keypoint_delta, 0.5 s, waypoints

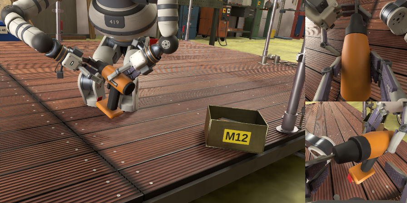R -179 277 1100, 80 51 30, 29 11 -95, 120. L -106 269 1062, -74 63 23, 49 27 83, 60. Camera 502, 3 31 95, 100 -9 0

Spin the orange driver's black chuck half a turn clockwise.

R400458510547561387478427393 L478545494441475403511463407
